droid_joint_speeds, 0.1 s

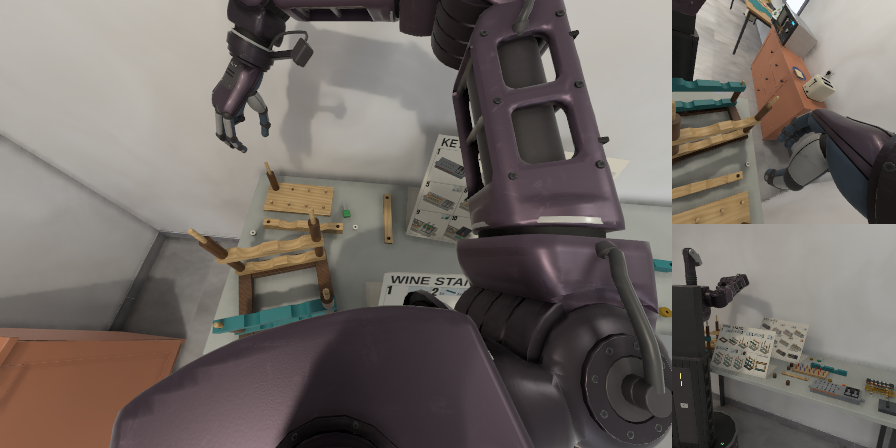R joints 110 16 -109 77 147 -68 -71, 465 57 354, -1 -1 -100, -48 88 0, 38, tips 13 14 104, 20 64 105, 5 65 105, -8 34 56, -18 32 50. Torso joints 727. Base. Camera 112 -16 648, 44 -10 -89, -23 -97 0

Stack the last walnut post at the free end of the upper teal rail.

[-0.38, -0.13, 0.19, -0.47, -0.44, 0.19, 0.46, 0.52, 0.000, 0.000, 0.000, 0.000, 0.000, 0.000, 0.000, 0.000, 0.000, 0.000, 0.000, 0.000, 0.000, 0.000, 0.000, -0.001, 0.000, 0.000, 0.00]
